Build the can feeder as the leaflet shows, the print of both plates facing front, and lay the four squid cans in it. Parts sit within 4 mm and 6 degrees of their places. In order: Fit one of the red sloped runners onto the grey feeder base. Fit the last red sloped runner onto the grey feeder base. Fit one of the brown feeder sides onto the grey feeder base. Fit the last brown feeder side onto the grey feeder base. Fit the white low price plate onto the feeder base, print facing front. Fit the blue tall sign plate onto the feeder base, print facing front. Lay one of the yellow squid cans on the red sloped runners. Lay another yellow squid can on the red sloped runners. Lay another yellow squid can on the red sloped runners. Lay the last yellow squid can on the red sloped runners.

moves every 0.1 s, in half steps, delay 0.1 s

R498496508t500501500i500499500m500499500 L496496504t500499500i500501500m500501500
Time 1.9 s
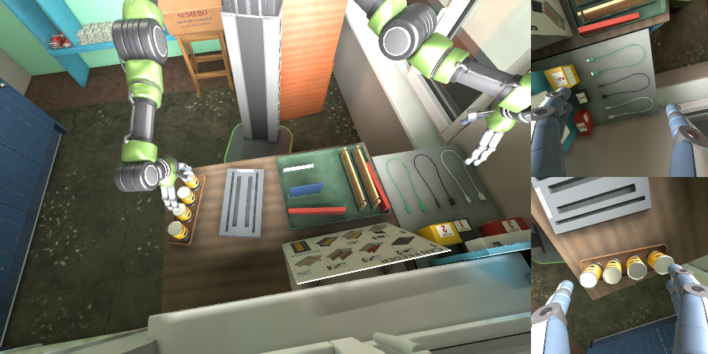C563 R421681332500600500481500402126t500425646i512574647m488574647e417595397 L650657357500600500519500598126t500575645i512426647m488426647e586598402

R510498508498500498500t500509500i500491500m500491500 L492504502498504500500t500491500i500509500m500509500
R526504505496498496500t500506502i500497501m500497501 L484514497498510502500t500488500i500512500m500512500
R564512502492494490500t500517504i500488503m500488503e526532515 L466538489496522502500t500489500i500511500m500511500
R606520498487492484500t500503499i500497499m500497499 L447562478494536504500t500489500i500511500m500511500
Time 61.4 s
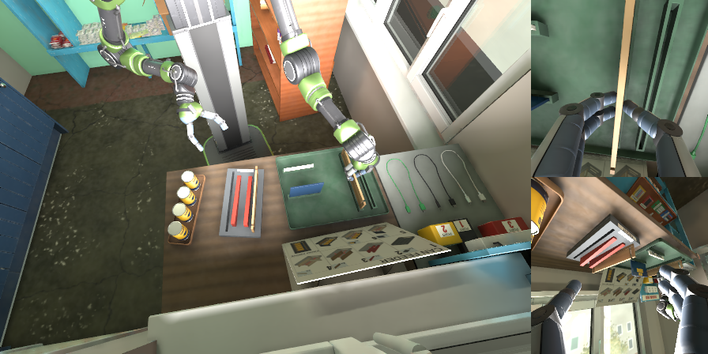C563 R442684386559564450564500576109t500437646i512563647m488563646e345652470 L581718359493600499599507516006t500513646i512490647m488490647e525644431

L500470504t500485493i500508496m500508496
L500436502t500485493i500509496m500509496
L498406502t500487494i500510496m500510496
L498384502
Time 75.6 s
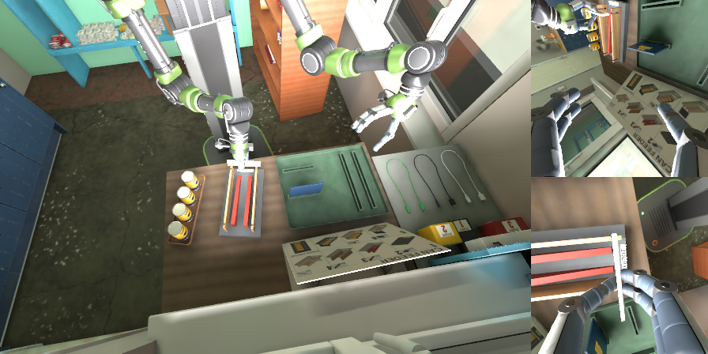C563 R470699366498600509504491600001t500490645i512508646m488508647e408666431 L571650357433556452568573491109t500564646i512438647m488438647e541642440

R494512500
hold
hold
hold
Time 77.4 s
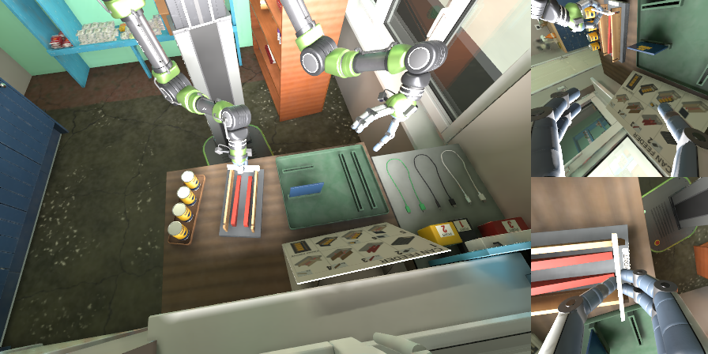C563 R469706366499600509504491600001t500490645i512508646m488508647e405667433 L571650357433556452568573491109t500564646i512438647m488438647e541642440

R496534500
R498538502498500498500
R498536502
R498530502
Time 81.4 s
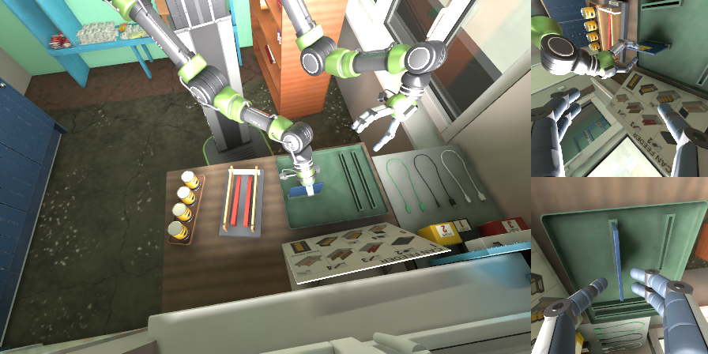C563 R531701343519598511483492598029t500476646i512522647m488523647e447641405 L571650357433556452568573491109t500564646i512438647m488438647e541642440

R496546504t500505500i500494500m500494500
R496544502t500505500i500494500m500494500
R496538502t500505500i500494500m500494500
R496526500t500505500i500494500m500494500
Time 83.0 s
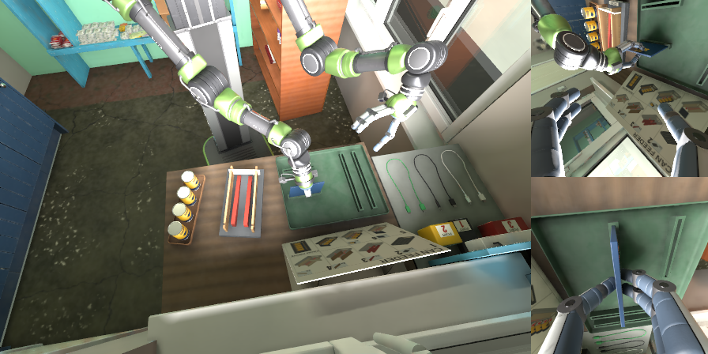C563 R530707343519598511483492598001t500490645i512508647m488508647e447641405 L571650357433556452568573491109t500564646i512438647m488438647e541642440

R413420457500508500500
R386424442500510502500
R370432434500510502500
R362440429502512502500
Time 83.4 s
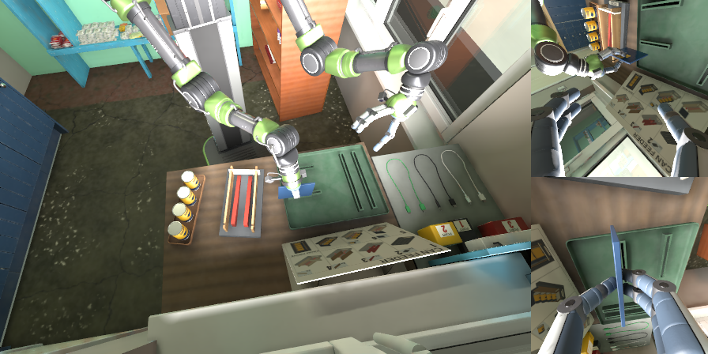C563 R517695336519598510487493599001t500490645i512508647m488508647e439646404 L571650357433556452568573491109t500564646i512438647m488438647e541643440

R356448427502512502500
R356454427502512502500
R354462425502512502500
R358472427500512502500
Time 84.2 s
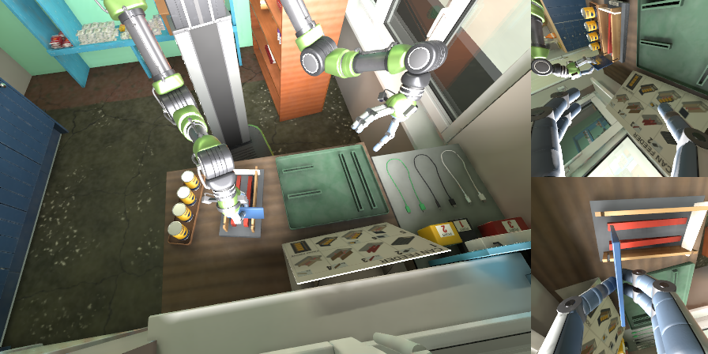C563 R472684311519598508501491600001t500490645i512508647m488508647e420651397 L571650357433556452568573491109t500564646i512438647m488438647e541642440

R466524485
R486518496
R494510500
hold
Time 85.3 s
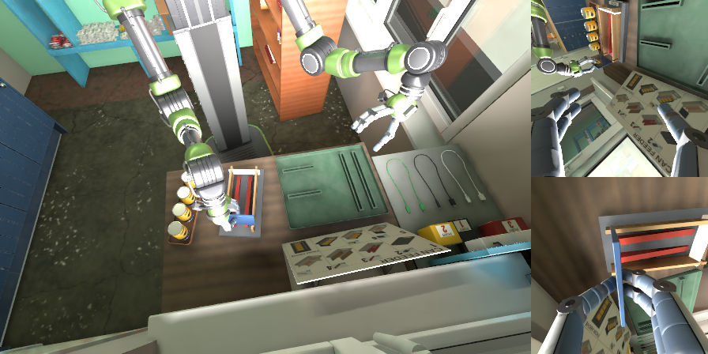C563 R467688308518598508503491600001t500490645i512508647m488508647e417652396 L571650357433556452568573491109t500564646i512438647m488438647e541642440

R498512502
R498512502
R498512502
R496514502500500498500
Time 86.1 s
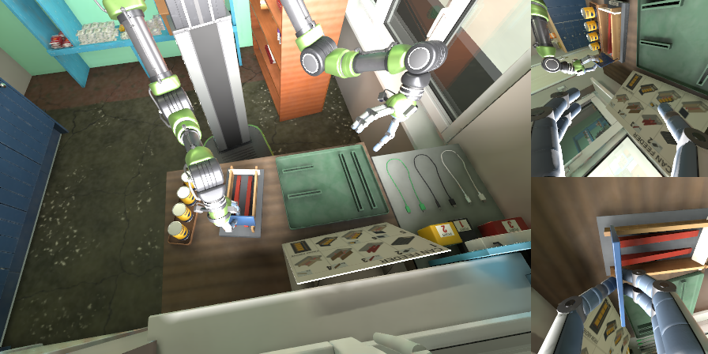C563 R466693309519598509502490600001t500490645i512508647m488508647e416653397 L571650357433556452568573491109t500564646i512438647m488438647e541642440

hold
hold
R498508502
R496518502500500498500
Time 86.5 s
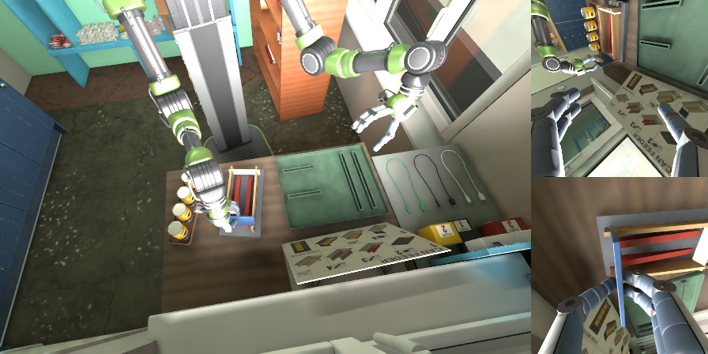C563 R466694309519598509502490600001t500490645i512508647m488508647e416653397 L571650357433556452568573491109t500564646i512438647m488438647e541642440

R496532502
R496538502
R498536502
R498530502
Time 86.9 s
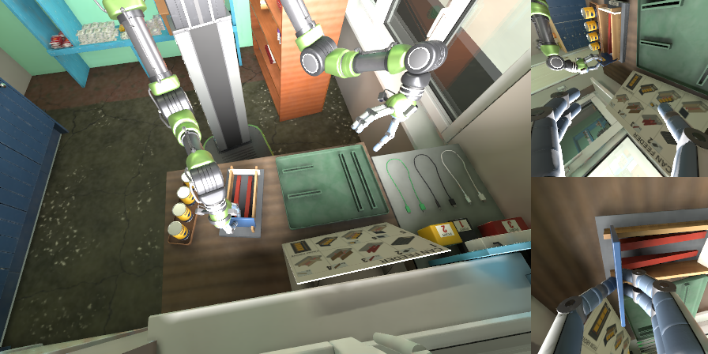C563 R466698309520598509502490599001t500490645i512508647m488508647e415653398 L571650357433556452568573491109t500564646i512438647m488438647e541642440

R498520502
R498512502
hold
hold
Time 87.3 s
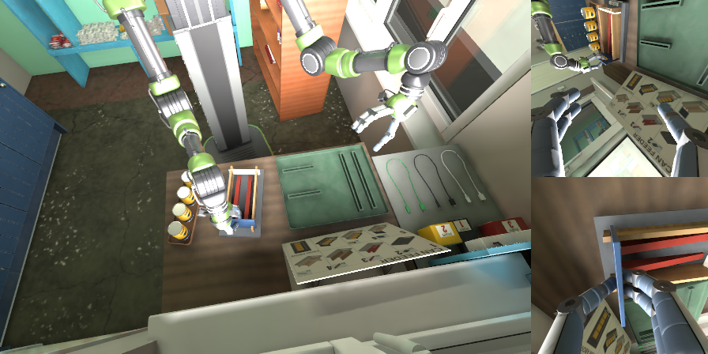C563 R466703309520597509502490599001t500490645i512508647m488508647e415654398 L571650357433556452568573491109t500564646i512438647m488438647e541642440

hold
Rt500509496i500491496m500491496
Rt500503499i500497499m500497499
Rt500499500i500501500m500501500
Rt500498500i500502500m500502500
Rt500497500i500503500m500503500
R498496502t500496500i500504500m500504500
R498484502t500489500i500513500m500513500
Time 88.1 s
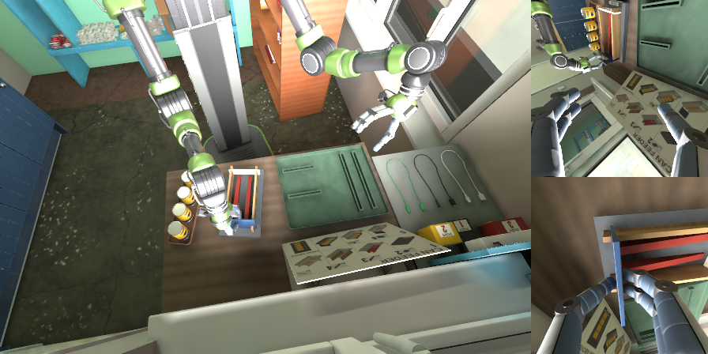C563 R466703309520597509502490600007t500486645i512510647m488510647e415654398 L571650357433556452568573491109t500564646i512438647m488438647e541642440

R498470502t500481500i500520499m500520499
R496446504498498500500t500476500i500525499m500525499
R494426510496498504500t500473500i500527500m500527500
R485422534487494516500t500482500i500520500m500520500
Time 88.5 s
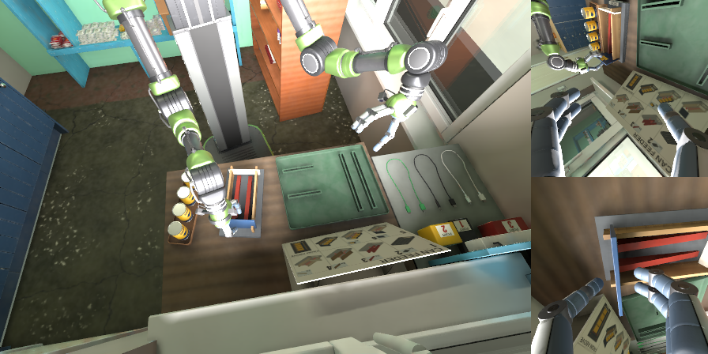C563 R466697309520598509501491600050t500465646i512532647m488532647e415653398 L571650357433556452568573491109t500564646i512438647m488438647e541642440

R474430563479488531500
R459448601468484553500
R448462626464482571500
R439478644467482589500
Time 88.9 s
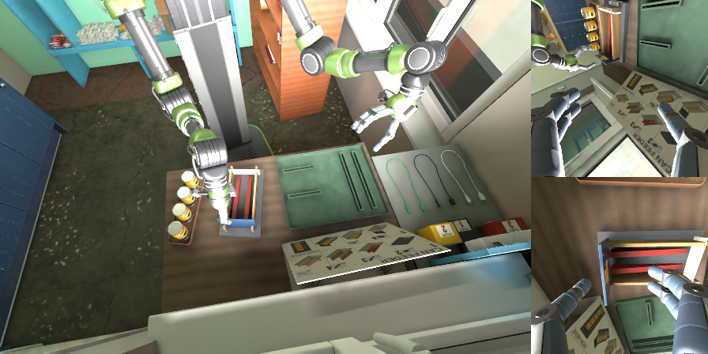C563 R461687319501600496495504600079t500451646i512548647m488547647e415657405 L571650357433556452568573491109t500564646i512438647m488438647e541642440

R437492648475482601500m500501500
R437510646484482608500
R441526636494482608500
R450542612501484594500
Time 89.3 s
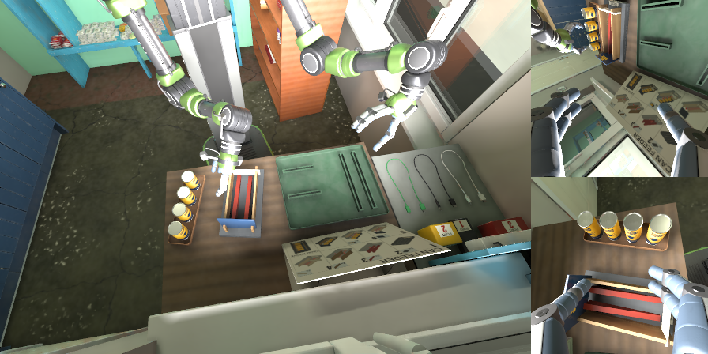C563 R450685343450584480480512597080t500451646i512548647m488548647e412664424 L571650357433556452568573491109t500564646i512438647m488438647e541642440

R461552585504486574500
R474550551504490546500
R485540526
R494526510
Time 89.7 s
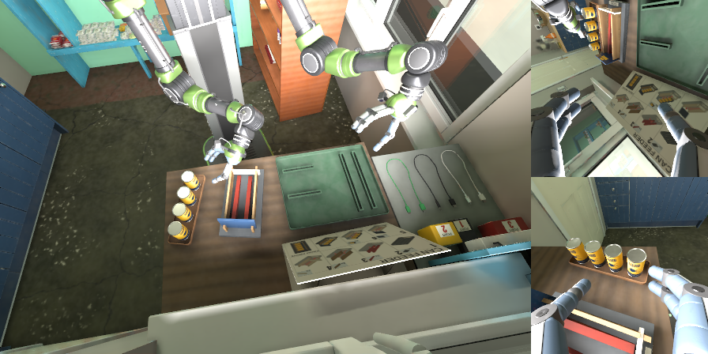C563 R443693356423558475470501595080t500451646i512548647m488548647e408667433 L571650357433556452568573491109t500564646i512438647m488438647e541642440

hold
hold
hold
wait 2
B497494504
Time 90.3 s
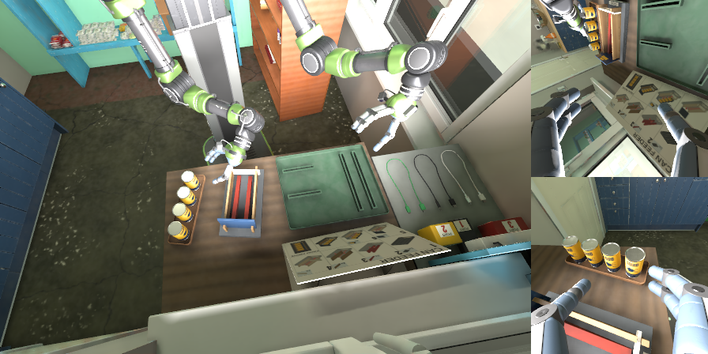C563 R443695356422557475469499595080t500451646i512548647m488548647e408667433 L571650357433556452568573491109t500564646i512438647m488438647e541642440

B492483511
R494500502 B486470520
B481460526
B477451531
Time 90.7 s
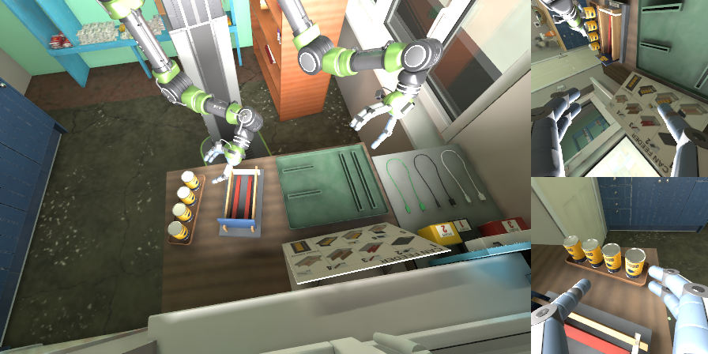C563 R442695356422557474467499595080t500451646i512548647m488548647e402667433 L571650360434556451567574493109t500564646i512438647m488438647e535643444

L490494502 B474444535
B473441538
B474441539
B475443537
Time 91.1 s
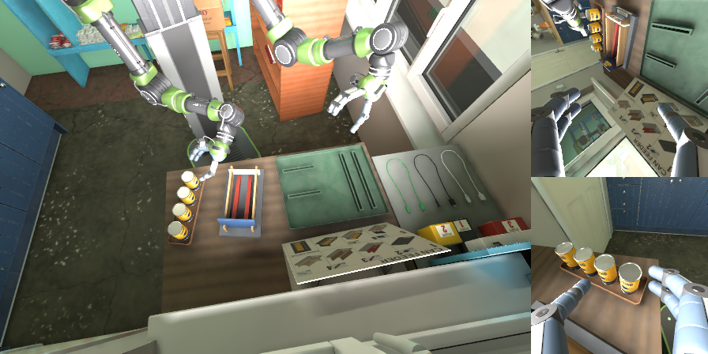C563 R429695359425557466459500591080t500451646i512548647m488548647e383667431 L556649374439556445568573499109t500564646i512438647m488438647e514643454

B477448534
B480456529
B484467522
B489478514
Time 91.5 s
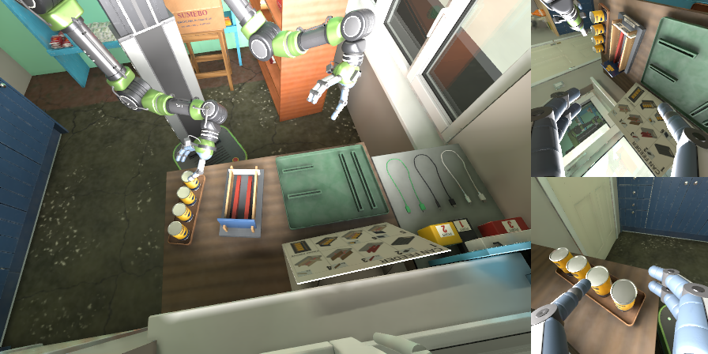C563 R416695359430557458449499586080t500451646i512548647m488548647e365667426 L540649388446557438568573507109t500564646i512438647m488438647e493642462

B495490507
hold
hold
hold
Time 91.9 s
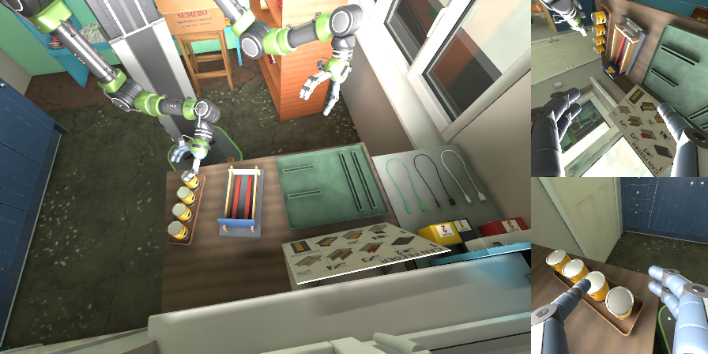C563 R413695358431557456446499584080t500451646i512548647m488548647e360667424 L536649392447557436568573509109t500564646i512438647m488438647e487642464

hold
hold
hold
hold
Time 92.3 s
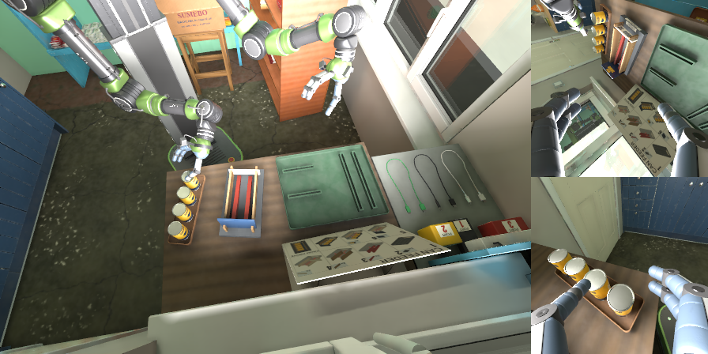C563 R413695359431557456446499584080t500451646i512548647m488548647e360667425 L537650392447556436568573509109t500564646i512438647m488438647e487642465

hold
hold
hold
hold
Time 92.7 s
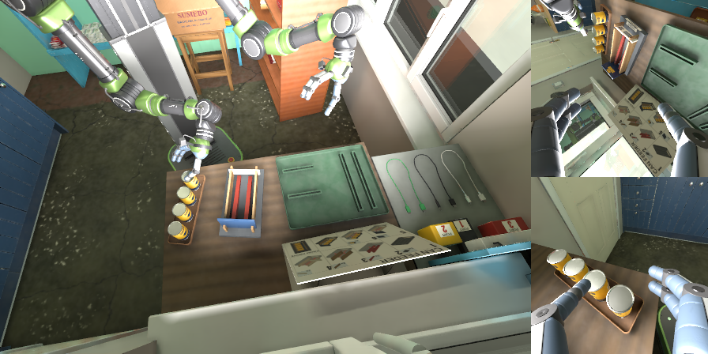C563 R413695359431557456446499584080t500451646i512548647m488548647e360667424 L537650392447556437568573509109t500564646i512438647m488438647e487642464

hold
R500516498
R504532496
R506544496498500498500
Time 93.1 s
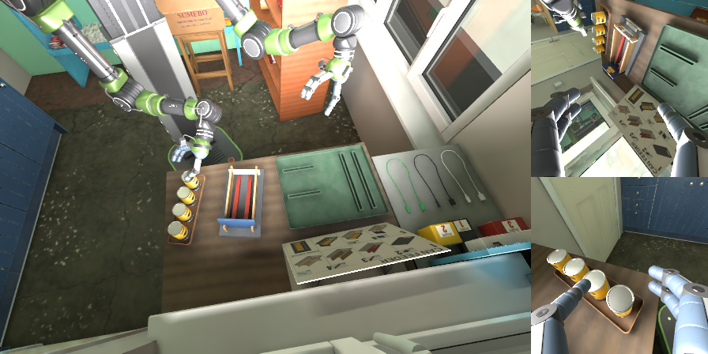C563 R413696359431557456446499584080t500451646i512548647m488548647e360667424 L537649392447556436568573509109t500564646i512438647m488438647e487642465

R504542498
R500530500
R498516500
R496506500
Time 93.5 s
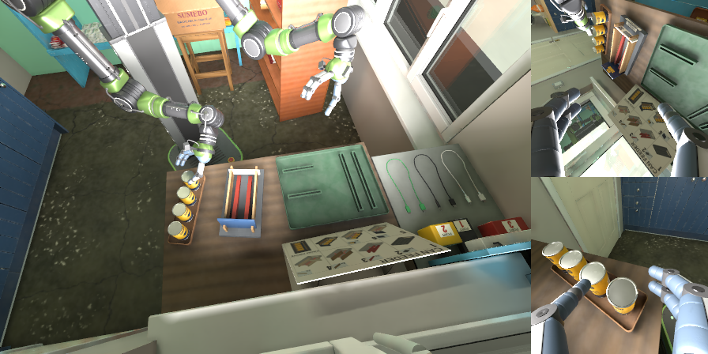C563 R414703358431557456446500584080t500451646i512548647m488548647e361667424 L537650392447556437568573509109t500564646i512438647m488438647e487642464

hold
hold
hold
R498518502t500504500i500496500m500496500
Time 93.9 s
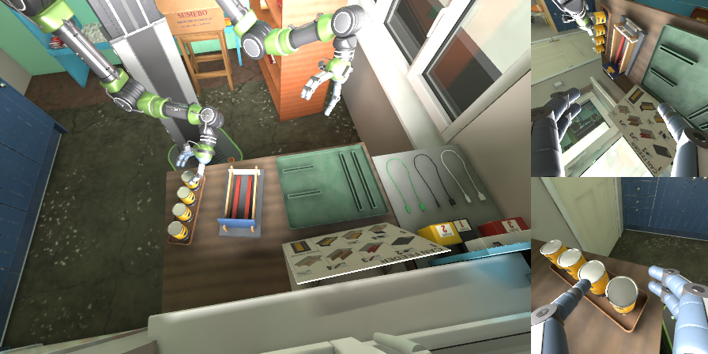C563 R414704358431557456446501584080t500451646i512548647m488548647e361667424 L537650392447556436568573509109t500564646i512438647m488438647e487642465

R496538502i500495500
R496562502t500504500i500495500m500495500
R496574500t500505500i500495500m500495500
R498574500i500495500m500495500
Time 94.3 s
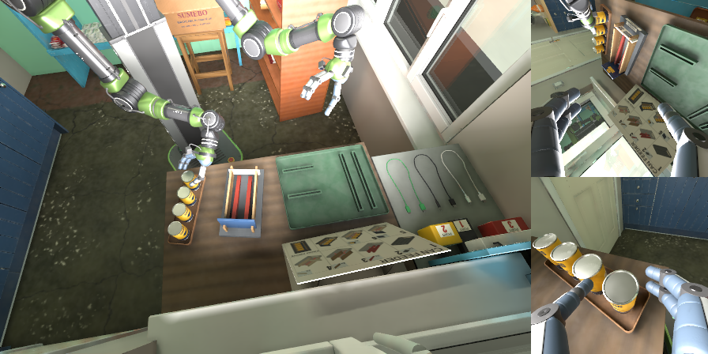C563 R414710358431557456446501584071t500455646i512543647m488544647e361667424 L537650392447556436568573509109t500564646i512438647m488438647e487642465

R498564500t500505500i500495500m500495500
R498546500t500505500i500495500m500495500
R498528502t500505500i500495500m500495500
Rt500505500i500495500m500495500
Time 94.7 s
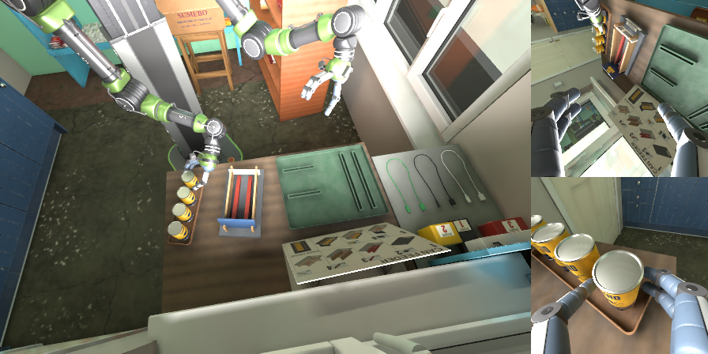C563 R414720358431557456446500584061t500460646i512538647m488539647e363666423 L537650392447556436568573509109t500564646i512438647m488438647e487642465

Rt500505500i500495500m500495500
Rt500505500i500495500m500495500
Rt500505500i500495500m500495500
Rt500501500i500499500m500499500
Rt500508498i500494499m500494499
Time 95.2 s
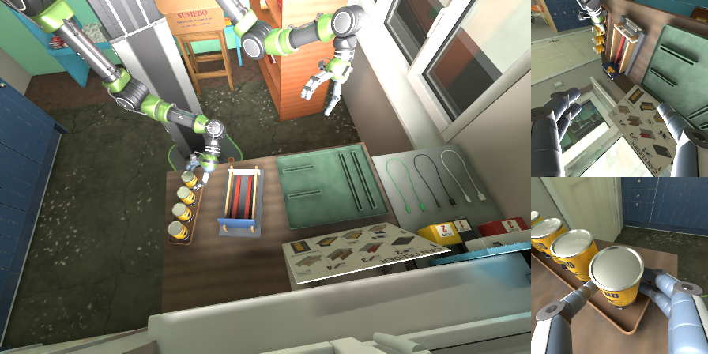C563 R414721358431557456446501584050t500466646i512533647m488533647e364666423 L537650392447556436568573509109t500564646i512438647m488438647e487642465

Rt500517495i500488497m500488497
R496498500t500523493i500483496m500482496
R496486500i500483496
R498470500i500482496m500481496
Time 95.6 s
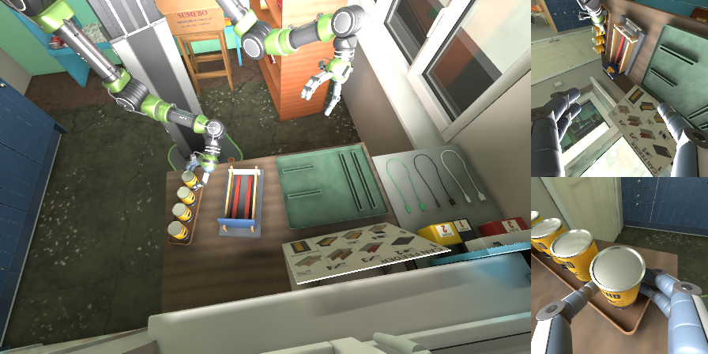C563 R414721358431557456446500584046t500469645i512532647m488532647e364666423 L537650392447556437568573509109t500564646i512438647m488438647e487642465

R498438500500500500500t500521494
R502414500502502498500
R516402497510508488500
R538408489521518475500
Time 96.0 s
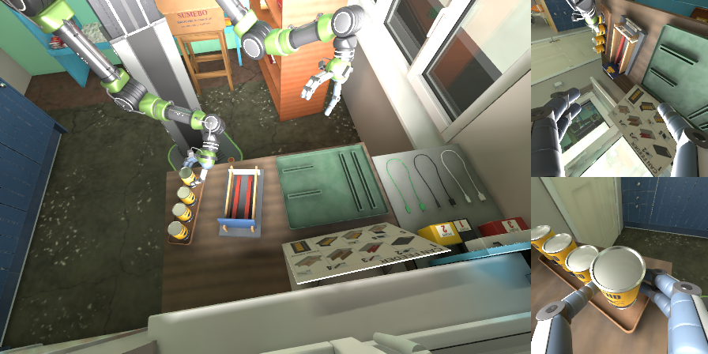C563 R415712358431558457447500585046t500469645i512532647m488532647e362666424 L537650392447556436568573509109t500564646i512438647m488438647e487642465

R569420480538530451500
R597432473548542430500
R613446468551550412500
R619458466549554402500
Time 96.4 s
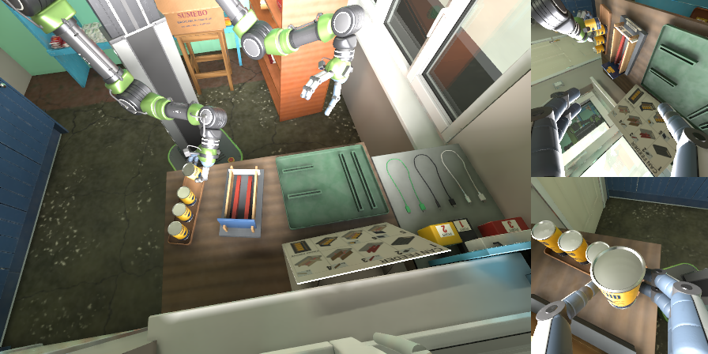C563 R427700356446583483462494592046t500469645i512532647m488532647e370664419 L537650392447556436568573509109t500564646i512438647m488438647e487642465

R619470468541554395500
R619482470536554391500
R617496472526554391500
R611510476518552393500
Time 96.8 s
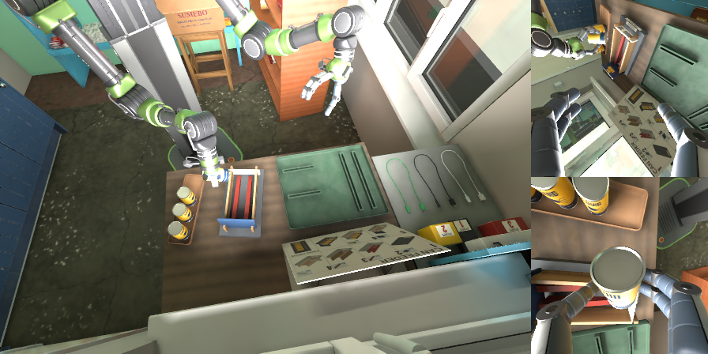C563 R449696351502599514486486598046t500469645i512532647m488532647e376660408 L537650392447556437568573509109t500564646i512438647m488438647e487642465

R593524481509544408500
R570534488504534428500
R542536493501522456500
R520534499499512476500
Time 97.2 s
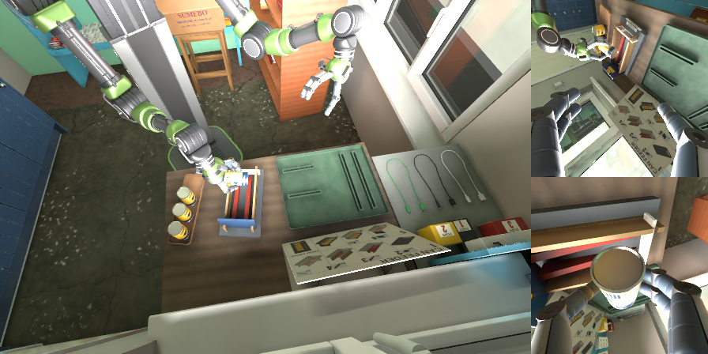C563 R465699348552585514502483598046t500469645i512532647m488532647e369662409 L537650392447556436568573509109t500564646i512438647m488438647e487642465

R506524500
R500516502
hold
hold
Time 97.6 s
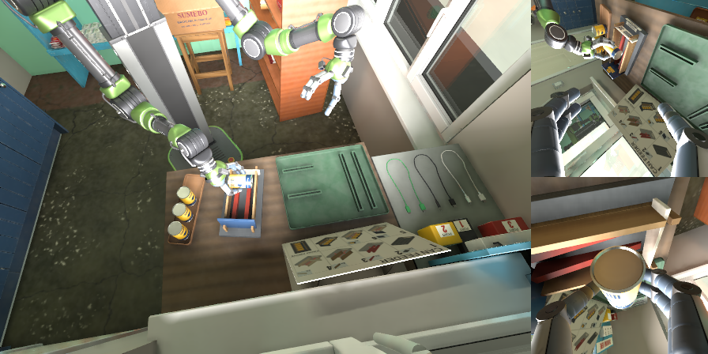C563 R467703348558581511505483598046t500469645i512532647m488532647e367663411 L537650392447556436568573509109t500564646i512438647m488438647e487642465

hold
hold
R498506502500500498500
R498514504500500496500
R498530504
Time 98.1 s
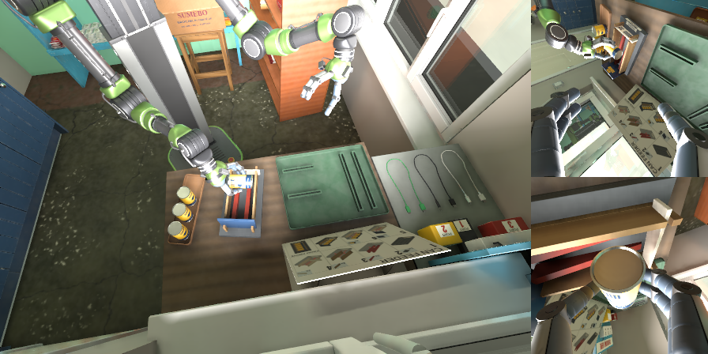C563 R468704348558581511504483598046t500469645i512532647m488532647e367663411 L537650392447556436568573509109t500564646i512438647m488438647e487642465

R498542502500498496500
R498550500
R496550500
R496538500
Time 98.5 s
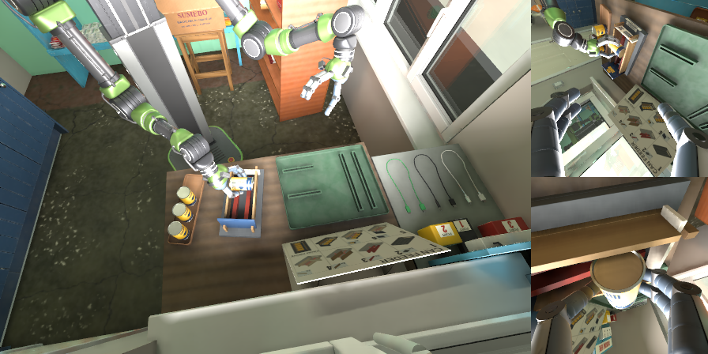C563 R468711348559580512503483598046t500469645i512532647m488532647e366664412 L537650392447556436568573509109t500564646i512438647m488438647e487642465

R496524500
hold
R498502502
hold
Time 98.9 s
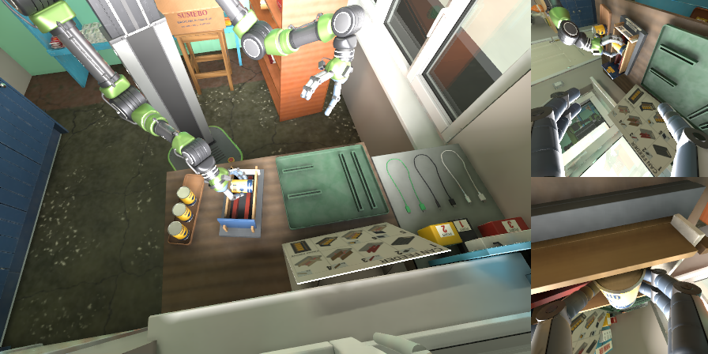C563 R468716348560579512503483598046t500469645i512532647m488532647e366664412 L537650392447556437568573509109t500564646i512438647m488438647e487642465

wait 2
Rt500511498i500490498m500490498
R498500502t500499500i500499500m500499500
Rt500498500i500501500m500501500
R498498502t500498500i500503500m500503500
R498486502t500497500i500504500m500504500
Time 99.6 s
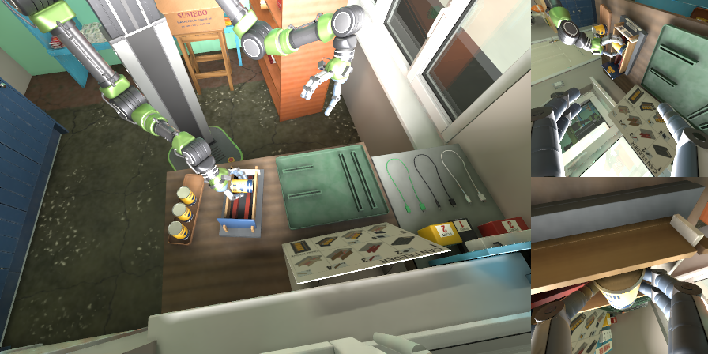C563 R468716348559580512503483598049t500467645i512532647m488533647e366664412 L537650392447556436568573509109t500564646i512438647m488438647e487642465

R498466502t500492500i500508500m500508500
R496436500t500485500i500514500m500514500
R492412500500498504500m500511500
R476408495501490522500
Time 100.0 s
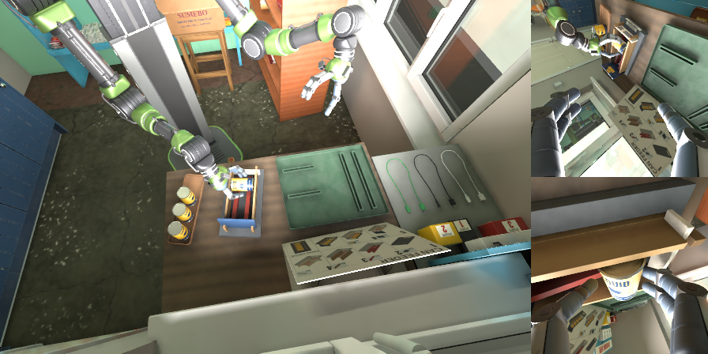C563 R468711348559580512503483598066t500458645i512541647m488542647e366664412 L537650392447556437568573509109t500564646i512438647m488438647e487642465

R454418492501480544500
R424436487498466574500
R400450487493456598500
R384462484486450614500
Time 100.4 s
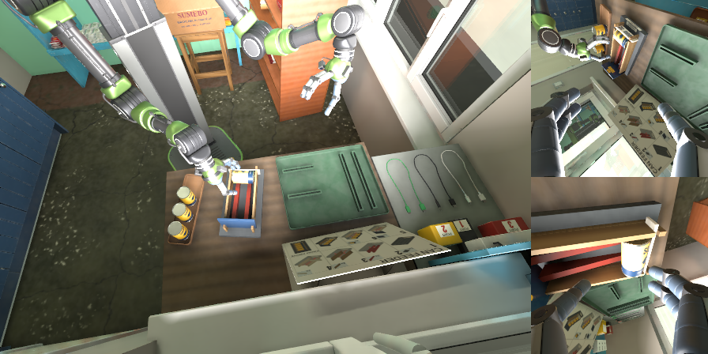C563 R461698347541590516498484599080t500451645i512548647m488548647e370661408 L537650392447556436568573509109t500564646i512438647m488438647e487642465

R378474486478448619500
R374486490468446619500
R374496492458446617500
R372510492450446612500
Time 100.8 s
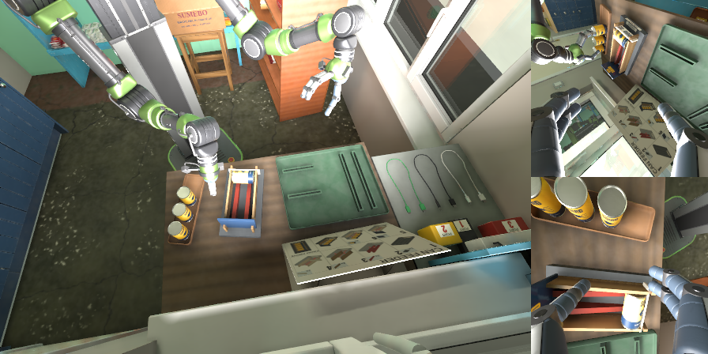C563 R444694345484598510481487597080t500451645i512548647m488548647e380657405 L537650392447556437568573509109t500564646i512438647m488438647e487642465

R376522492442448606500
R390538492445454590500
R410548495452462568500
R442548498469474543500
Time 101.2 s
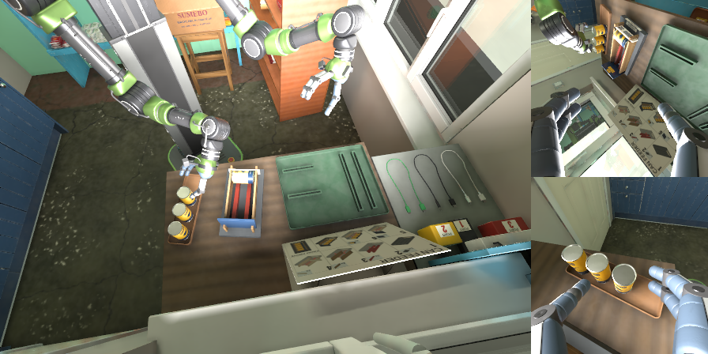C563 R420696342429562467456496590080t500451645i512548647m488548647e374662414 L537650392447556436568573509109t500564646i512438647m488438647e487642465

R468542499483486521500
R488526500
R496516500
hold
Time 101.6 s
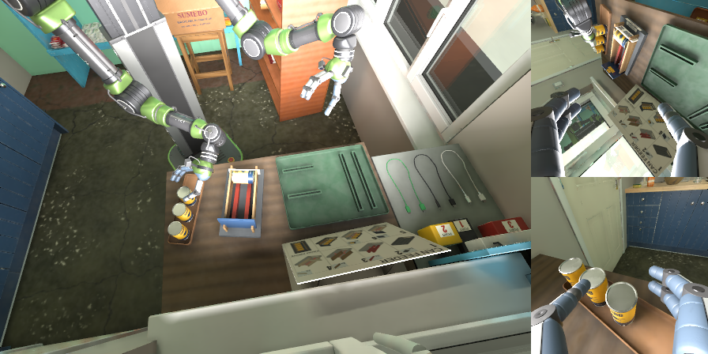C563 R413702341424543452446499584080t500451645i512548647m488548647e368664418 L537650392447556437568573509109t500564646i512438647m488438647e487642465

hold
hold
R498518502t500505501i500496500m500497500
R498540502498500500500t500506501i500495500m500496500
